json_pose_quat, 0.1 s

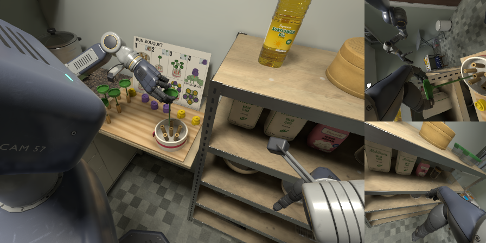R 421 -241 285, 9 14 -99, 98 -18 6, 96, tips 15 -12 123, 21 106 124, 4 106 125, -13 107 122, -28 104 102. L 424 232 279, 71 -34 -62, 43 90 -1, 51, tips 15 -14 124, 24 -79 125, 7 -80 125, -10 -43 56, -22 -42 51. Base. Camera 97 -196 699, 47 50 -72, 75 -66 3
{"right": {"position": [0.421, -0.241, 0.285], "rotation": [0.026, -0.763, -0.640, -0.082], "gripper": 0.096, "thumb": [0.015, -0.012, 0.123], "index": [0.021, 0.106, 0.124], "middle": [0.004, 0.106, 0.125], "ring": [-0.013, 0.107, 0.122], "little": [-0.028, 0.104, 0.102]}, "left": {"position": [0.424, 0.232, 0.279], "rotation": [0.425, 0.195, 0.878, -0.098], "gripper": 0.051, "thumb": [0.015, -0.014, 0.124], "index": [0.024, -0.079, 0.125], "middle": [0.007, -0.080, 0.125], "ring": [-0.010, -0.043, 0.056], "little": [-0.022, -0.042, 0.051]}, "base": [0.000, 0.000, 0.000]}

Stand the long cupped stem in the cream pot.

{"left": {"position": [0.425, 0.230, 0.276], "rotation": [0.430, 0.193, 0.876, -0.100], "gripper": 0.036, "thumb": [0.016, -0.026, 0.123], "index": [0.023, -0.074, 0.125], "middle": [0.006, -0.075, 0.124], "ring": [-0.010, -0.042, 0.056], "little": [-0.021, -0.041, 0.051]}}
